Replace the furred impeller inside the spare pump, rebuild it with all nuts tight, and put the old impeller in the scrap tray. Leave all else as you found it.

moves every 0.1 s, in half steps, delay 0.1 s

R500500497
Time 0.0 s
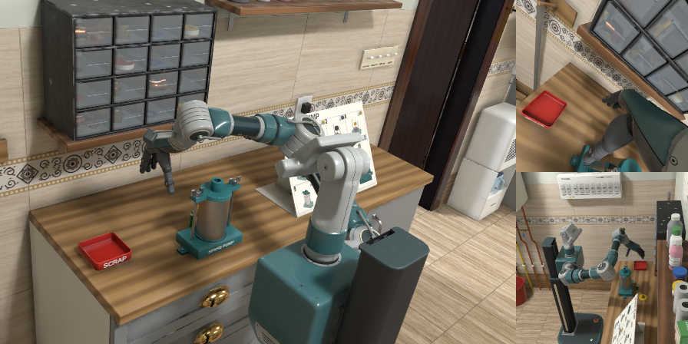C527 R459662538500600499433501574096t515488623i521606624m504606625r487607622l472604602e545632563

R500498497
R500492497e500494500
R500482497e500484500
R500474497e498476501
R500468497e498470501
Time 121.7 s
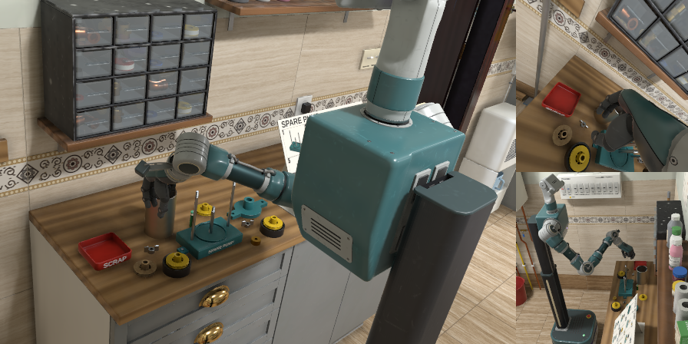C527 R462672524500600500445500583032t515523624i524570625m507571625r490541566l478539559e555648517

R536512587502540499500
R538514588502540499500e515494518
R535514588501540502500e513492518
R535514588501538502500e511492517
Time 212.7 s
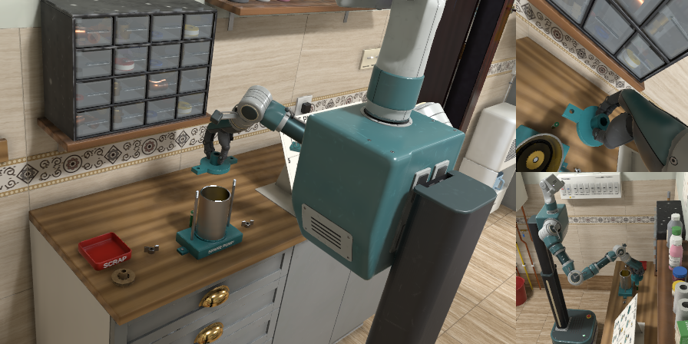C527 R491660575500600500436500577023t515529624i524565625m507567625r489543556l478542551e586637537

R515480393
R523492394
R522506414e520518486
R515522443
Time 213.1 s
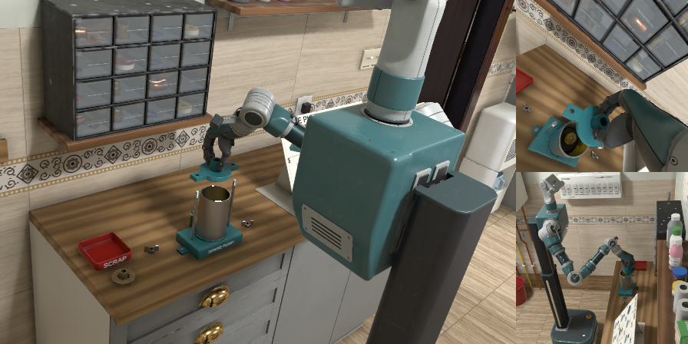C527 R494656555500600500436500577023t515529624i524565625m507567625r489543556l478542551e586640534

R508524472
R501514489
hold
hold
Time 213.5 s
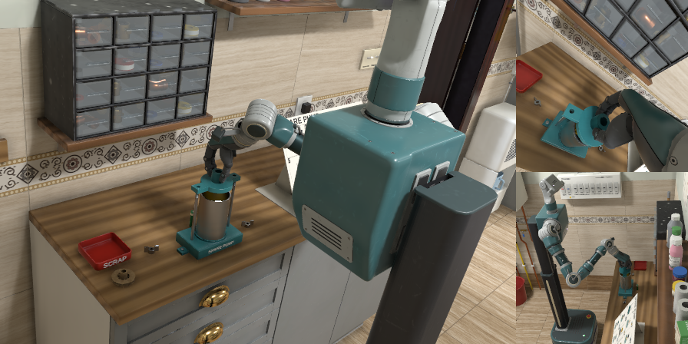C527 R495660550500600500436500577023t515529624i524565625m507567625r489543556l478542551e588643532

hold
hold
R503498497501504502500
R503500497501508502500
R502504496501508502500
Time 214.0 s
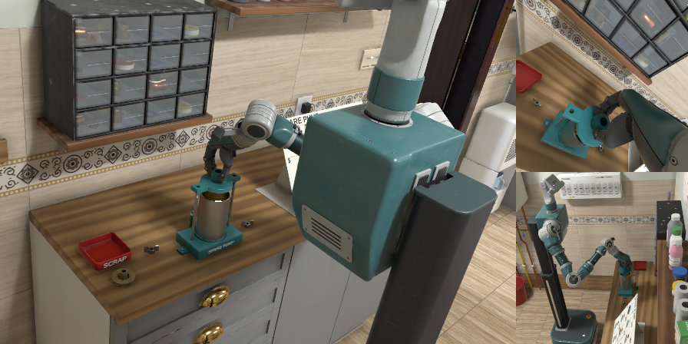C527 R495660550500600500438500578023t515529624i524565625m507567625r489543556l478542551e588643532

R499506496
R500508497
R500508497
R500508497
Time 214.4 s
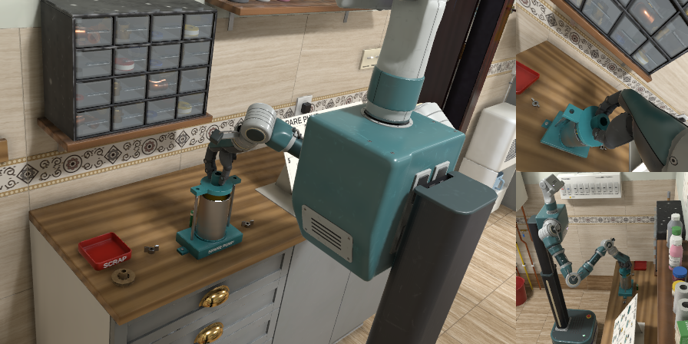C527 R495662550500600500440500580023t515529624i524565625m507567625r489543556l478542551e588644531

R500508497
R500508497
R500508497t504519494m499490496
R500508497
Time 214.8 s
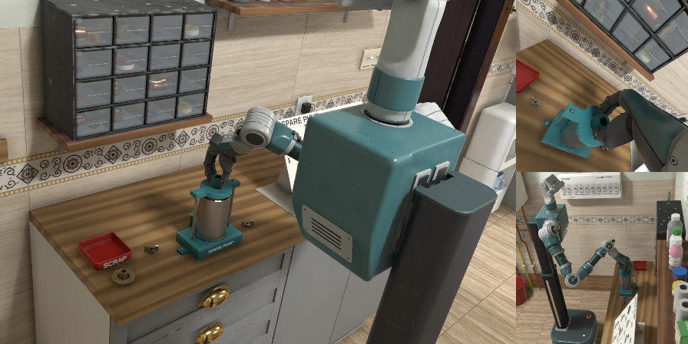C527 R495664550500600500440500580023t515529624i524565625m506567625r489543556l478542551e589645530

R500508497
R500508497
R500508497
R500508497
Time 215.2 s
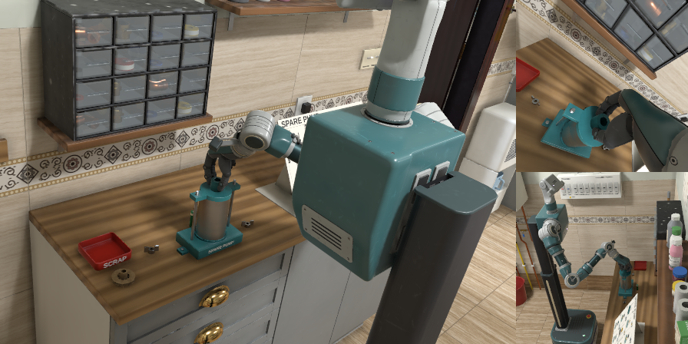C527 R495667550499600500440500580022t516529624i524565625m506567625r489543556l478542551e590645530

R500508494
R500496497
Rt501519494
hold
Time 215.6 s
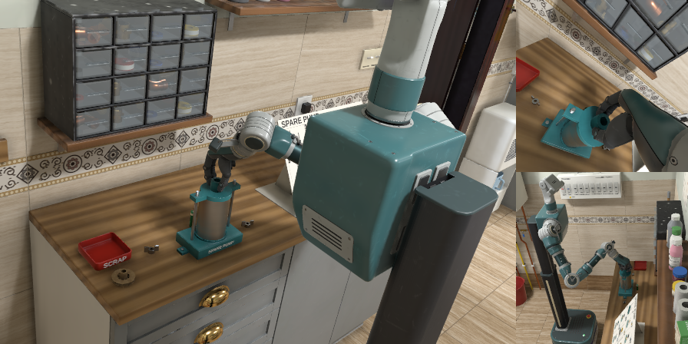C527 R495667550500600500440500580022t516529624i524565625m506567625r489543556l478542551e590645530

hold
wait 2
R500498494t501510497i499494498m500495498
Rt500501500i500499500m500499500
Rt500499500i500501500m500501500
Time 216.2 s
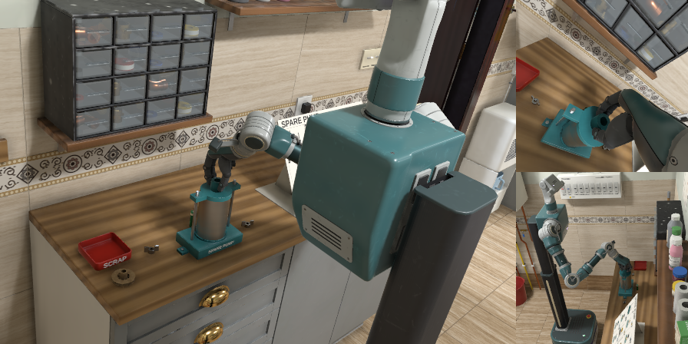C527 R495667550499600500440499580023t516528624i524565625m506567625r489543556l478542551e590645530

Rt500499500i500502500m500501500
R500500497t500498500i500502500m500502500
Rt500498500i500502500m500502500
Rt500492500i500507500m500508500r500499502l500499501
Rt500492500i500508500r500498506l500499503
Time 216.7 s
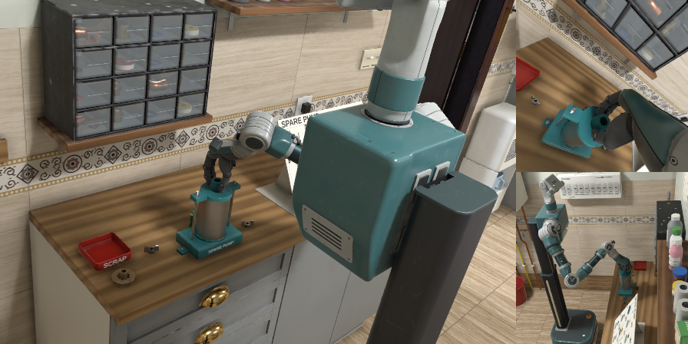C527 R495667550499600500440499580029t516525624i524569625m506571625r489543556l478542551e590645529

Rm500504500r500499504
Rt499497500r501497504l501499506
Rr501498504l501500503
Ri499500500l500500503
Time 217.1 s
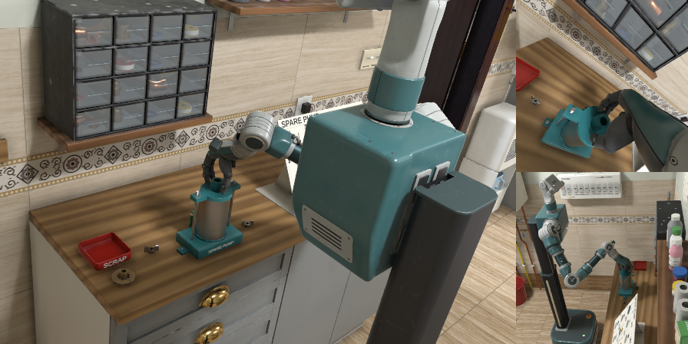C527 R495667550499600500440500580043t515518624i524576625m506576625r490540562l478540556e590645530

R496492495r500500502l500500502
R489478491r500500502
R480460485r500501502l501499502
R472442482
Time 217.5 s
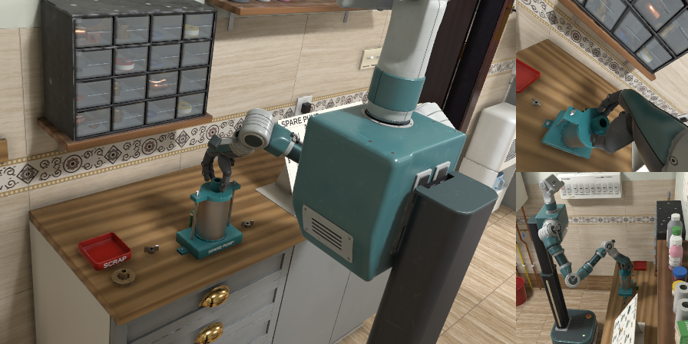C527 R494664549499600500440499580044t515518624i523576625m506576625r491540565l478540559e589645530

R469436479
R475444482
R483462486
hold
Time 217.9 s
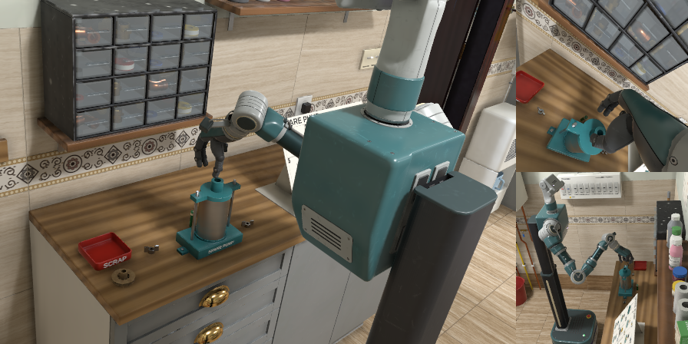C527 R489653546499600500440499580044t515518624i523576625m506576625r491540566l479539560e579643532

hold
R500500497
hold
hold
Rt500497501i500504501m500497499
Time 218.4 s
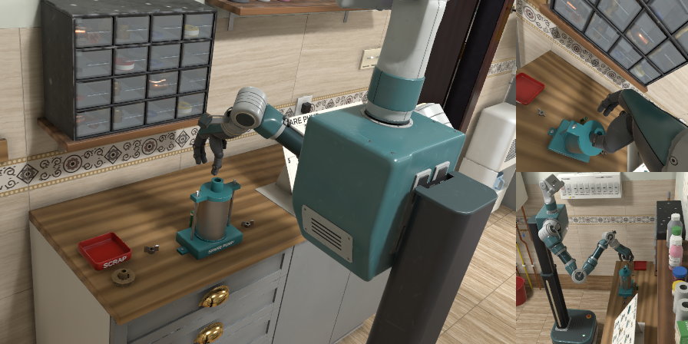C527 R488652546500600500440500580044t515518624i523576625m506576625r491540566l479539560e577642532

Rt500489502i498513502m499483489
Rt500479500i495522500m499470470
Rt500476498i494523498m500473461
Rt500481497i494516497m501488467
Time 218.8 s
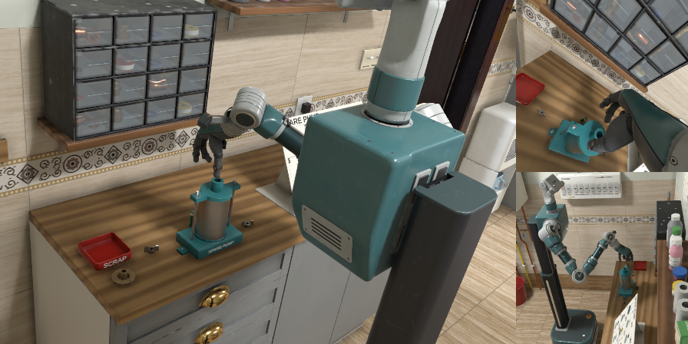C527 R488652546500600500440500580055t515502626i520594627m505551604r491540566l479539560e577642532

Rm501499482
Rm501499491
Rm500499495
R500500497t500502501i499498501
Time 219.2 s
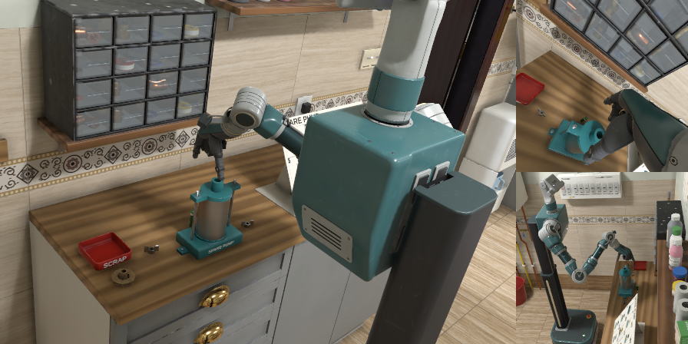C527 R488652546500600500440500580072t515488623i515604624m506544577r491540566l479539560e577642532

R492510494t500508501i499493501
R483526489t500511501i500488501
R468548480500498500500t500514501i500487500
R458566475500496500500i500489500
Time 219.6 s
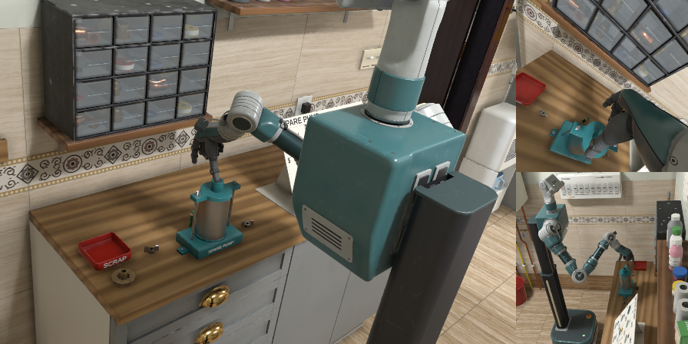C527 R486655545500600500440500580058t515496624i515594626m506544575r491540566l479539560e576643531

R450580471500494500500i500489500
R446586470t500503498i500488500e477520472
R445588468500496500500t500508499i500488500
R445586468500496500500t500511500i500495500
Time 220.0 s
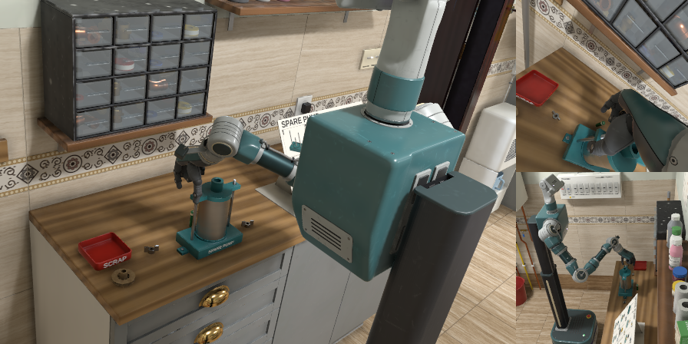C527 R476671540500600500437500578041t515506624i515579625m506544575r491540566l479539560e572647526

R445586468500494500500t500512500i500495500
R445586468t500511500i500496500
R449586470501496502500t500500499i500496500
R453580472501496502500t501506499i501489498m500500498r499500498l500500498
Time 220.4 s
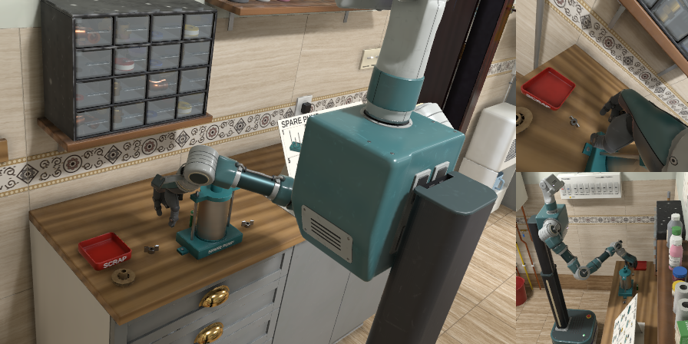C527 R465689534501600499435501576024t515519624i515572626m506544574r491540566l479539560e565651519

R466564481t500502500i500499500m501500500r499500500l500500499
R483548489t500505500i500496499m501500500e485502489
R496528495t499499501i499505501m500500501r500500501l500500501
Rt500500501
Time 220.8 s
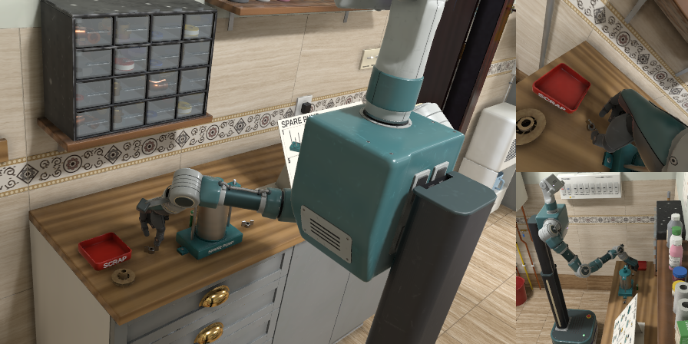C527 R459701531501600500434501575018t515522624i515568625m507544574r490540566l479539559e559652514

hold
Rt500501500i500501500
hold
R500500500
R503504500500498500500
R503508500
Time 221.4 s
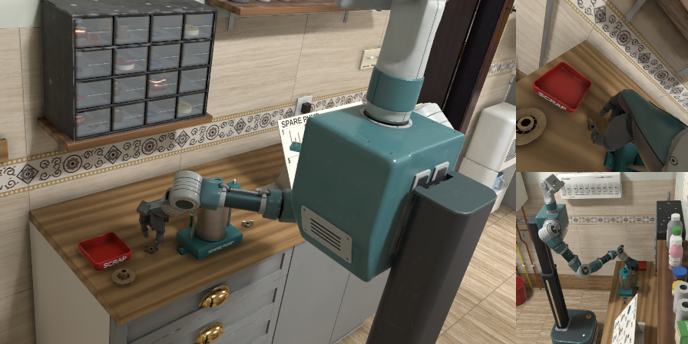C527 R459702531500600500434500575020t515522625i515571625m506544574r490540566l478539559e559652514

R502512499
R500512497
R500512497
R500510497
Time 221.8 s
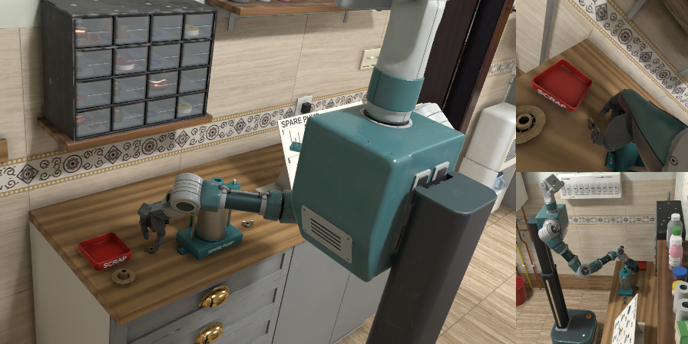C527 R459704532500600500433500574020t515522625i515571625m506544574r490540566l478539559e560653514

R500510497
R500510497
R500510497
R500510497
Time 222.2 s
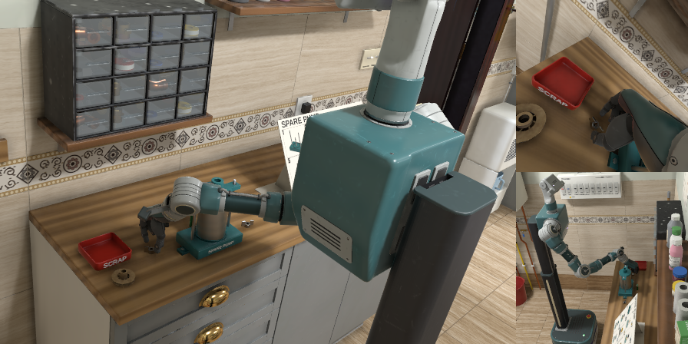C527 R459706532500600500433500574020t515522625i515571625m506544574r490540566l478539559e560653513

R500510497
R500510497
R500510497
R500510497
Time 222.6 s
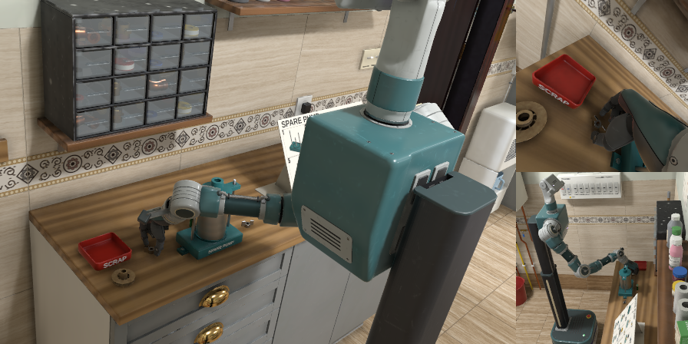C527 R459709532500600500433500574020t515522625i515571625m506544574r490540566l478539559e560653513

R500510497
R500500497
hold
hold
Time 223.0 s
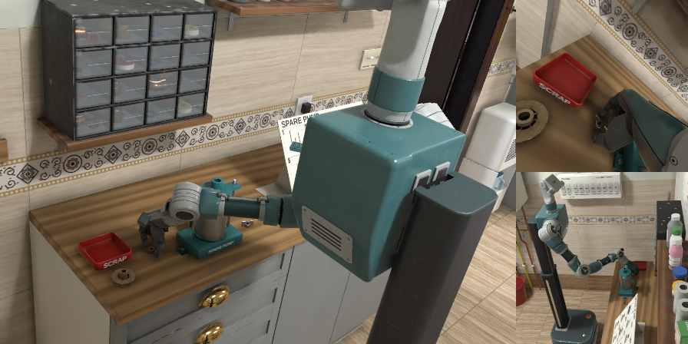C527 R459710531500600499433500574020t515522624i515571625m506544574r490540566l478539559e559654512

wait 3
Rt501502500i500499500
Rt501506500i500495500
R502498499t500506500
Rt500506500i500495500
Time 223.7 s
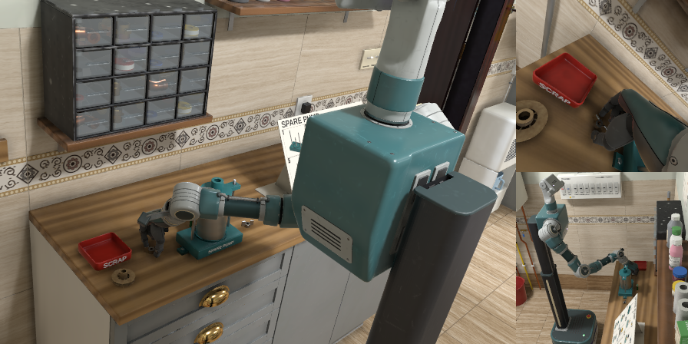C527 R459710531500600499433501574017t515525625i515569626m506544574r490540566l478539559e560654512

Rt500505500i500495500
Rt500505500i500495500
Rt500505500i500494500
Rt500505500i501494500
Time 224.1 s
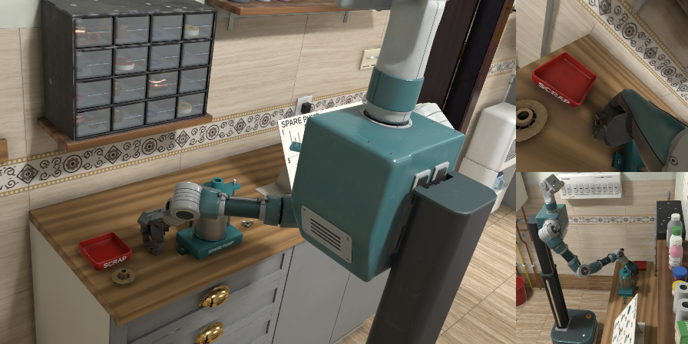C527 R459709532500600500433500574007t515531625i515563626m506544574r490540566l478539559e560654512

Rt500501500
Rt500504498i501495498
Rt501509497i501491497m500500497r500500497l501500498
Rt501513496i501489496
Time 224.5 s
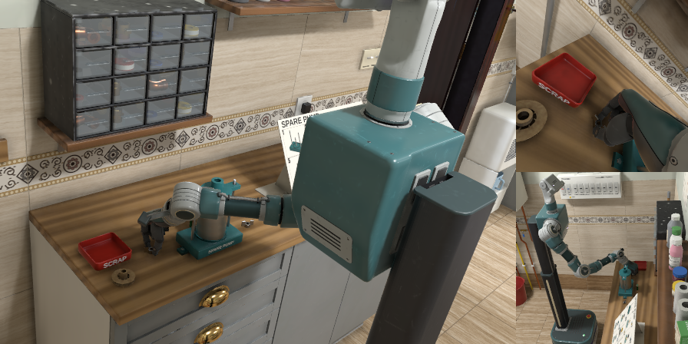C527 R459709532500600500433500574005t515532625i516560626m506544574r490540566l478539559e560654512

Rm500500497r500500497l501500497
Rt501513496m500500497r500500497l501500497
Rm500500497
Rm500500497r500500497l500500498
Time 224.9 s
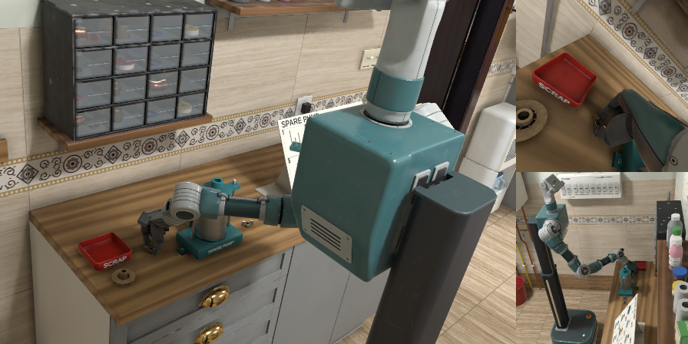C527 R459709532500600500433500574004t515533624i516560625m506544570r490540562l479539556e560654512

Rt501512497i502489496m500500497r500500497l500500498
hold
R499494498m500500497r500501497l500501498
R499478498
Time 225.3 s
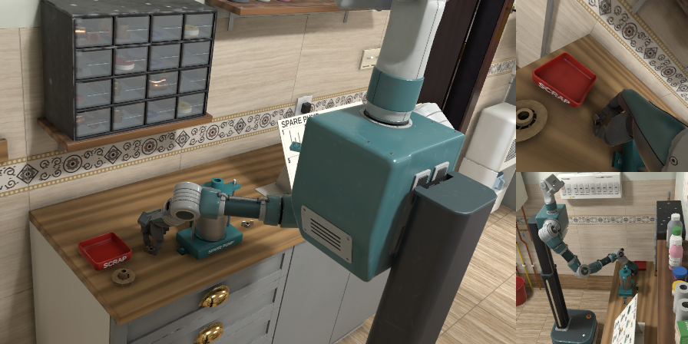C527 R459709532500600500433500574004t515533624i516560625m506544567r490540559l479539553e560654512

R500456497m500500497
R500430497r500501499l500501499
R499414496
R499404496
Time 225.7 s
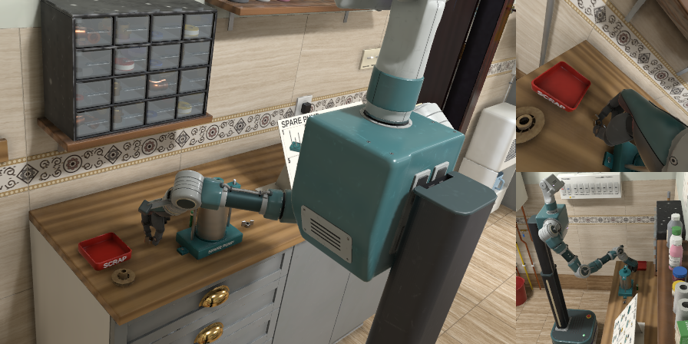C527 R459699532500600500433500574004t515533625i516560625m507544564r490541557l478541552e560653514

R500404497502500499500m500501499r499501499l500501499e489480525
R502404499e485476526
R511408501e492478528
R539414509
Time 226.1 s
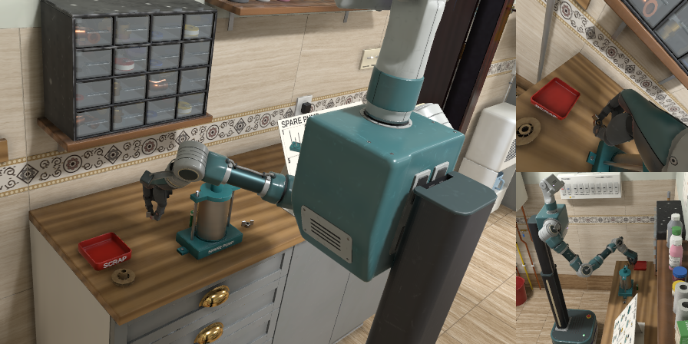C527 R459680532500600500433500574004t515533625i516560625m507545563r490542556l478542551e559649518

R566422520
R583430527
R586436527
R579450525
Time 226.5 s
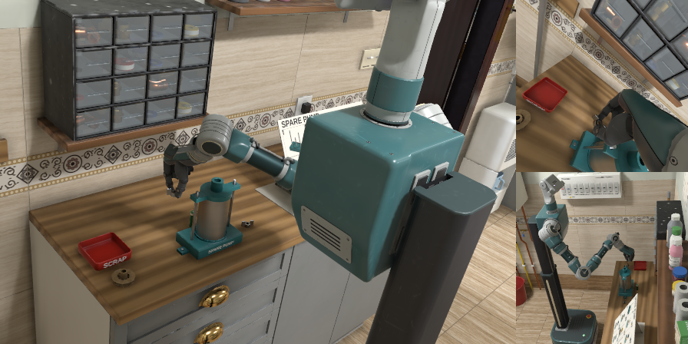C527 R472665536500600501433499574004t515533625i516560625m507545563r490542556l478542551e566647525

R565472521
R537508510
R514528501
R500524497
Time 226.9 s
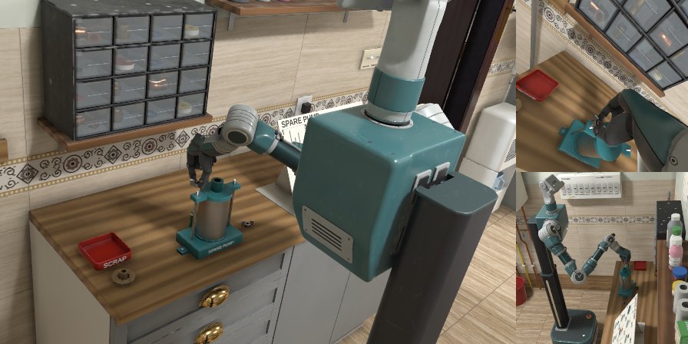C527 R484662540500600500433500574004t515533625i516560625m507545563r490542556l478542551e576646528

hold
hold
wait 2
R503500497
R505502496500502500500
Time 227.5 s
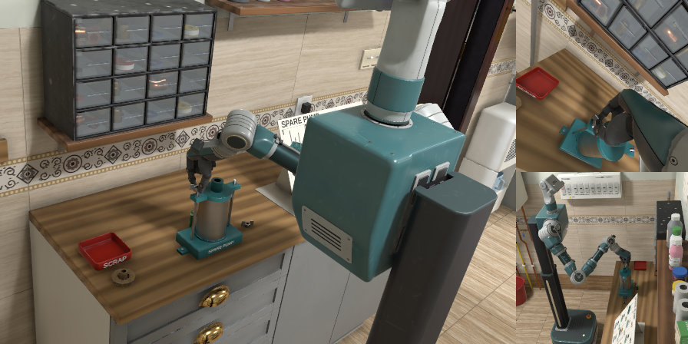C527 R484664540500600500433500574004t515533625i516560625m507545563r490542556l478542551e577647527

R505506496
R502508496
R500508497
R500510497
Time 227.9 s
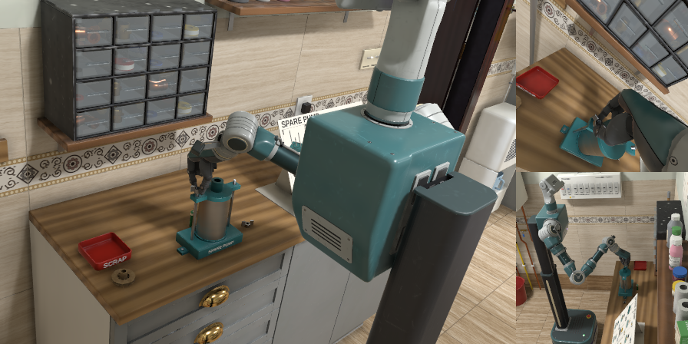C527 R484665540500600500434500575004t515533625i516560625m507545563r490542556l478542551e578648527

R500498497
hold
Rt502511496r500501500
hold
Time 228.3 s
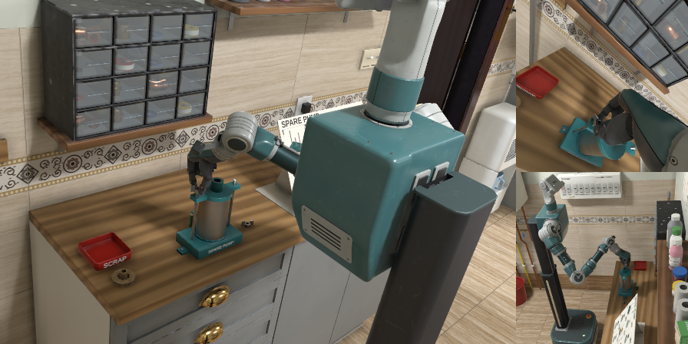C527 R484665540500600500434500575004t515534624i516560625m507545563r490542556l478542551e578648527

hold
hold
R499500498
R497500500
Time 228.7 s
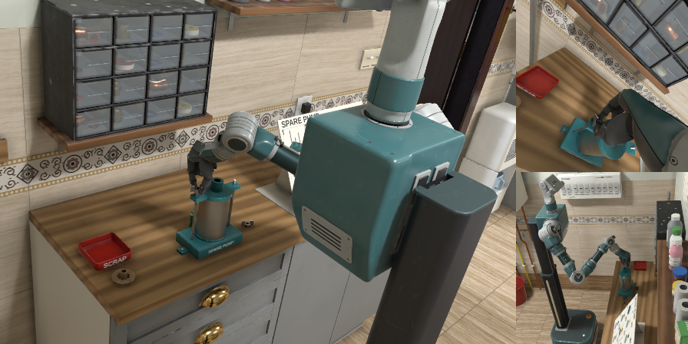C527 R484665540500600500434500575004t516534624i516560625m507545563r490543556l478542551e578648527

R498500501
R503500500
R506500498
R506498495
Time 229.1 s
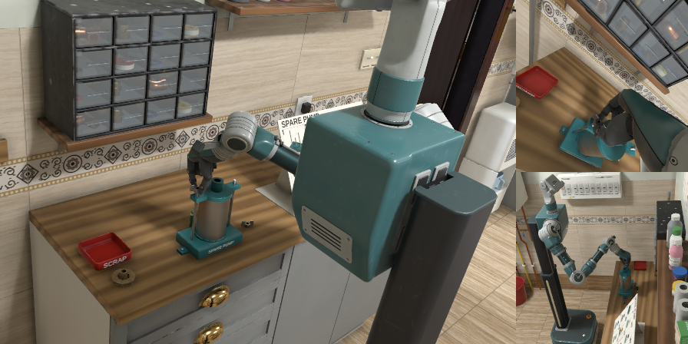C527 R484665541500600500434500575004t516534624i516560625m507545563r490543556l478542551e578648527

R504498492
R502498490
R499500490
R498500491
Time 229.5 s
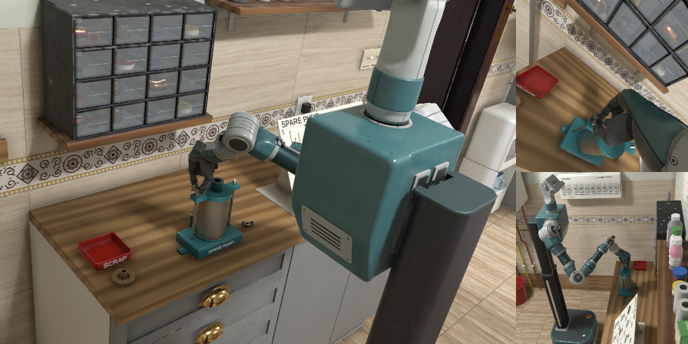C527 R485665540500600500434500575004t516534624i516561625m507545563r490543556l478542551e579648527

R495502494
R493502498
R494502500
R496500501
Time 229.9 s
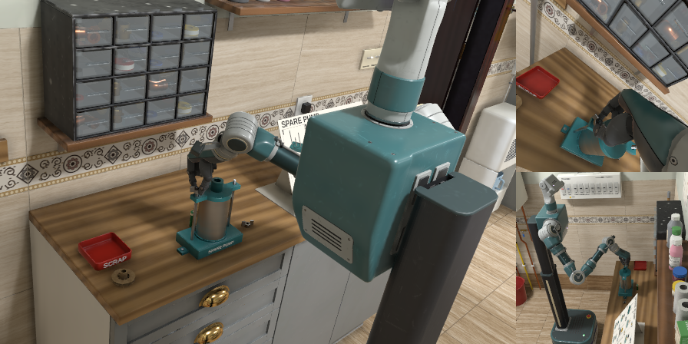C527 R484665539500600500434500575004t516534624i516560625m507545563r490543556l478542551e578648527

R500500500
R503500500
hold
hold
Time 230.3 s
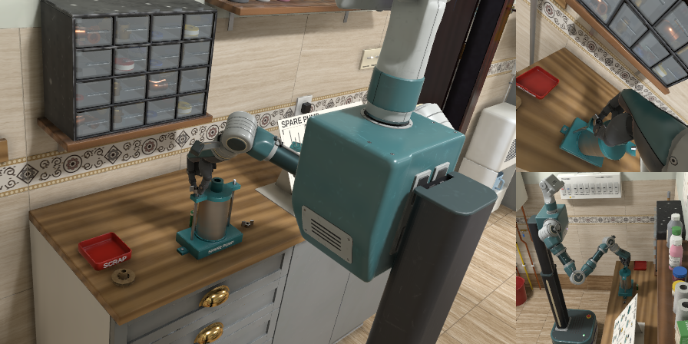C527 R484665540500600500434500575004t516534624i516560625m507545563r490543556l478542551e578648527

hold
hold
R500502497
R500506497
